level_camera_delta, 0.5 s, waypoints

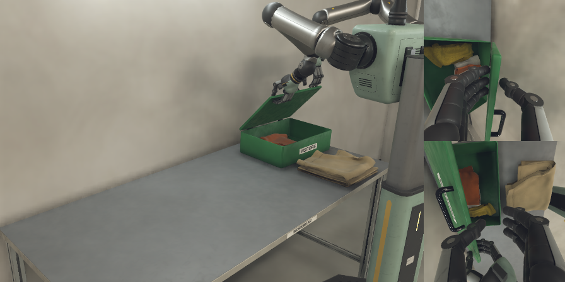R 485 417 2030, -1 100 -1, 67 0 -74, 30, tips 0 -25 145, 23 24 147, 0 23 147, -23 24 147. L 322 480 1988, -46 71 53, -49 -70 52, 17, tips 0 18 145, 23 -17 147, 0 -17 147, -23 -17 147. Base. Camera 814, 1 34 94, 100 -2 0

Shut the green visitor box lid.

R499500500500501499499t500500500i500501500m500501500r500501500 L515518486504500503499t500500500i500501500m500500500r500502500 B500500500
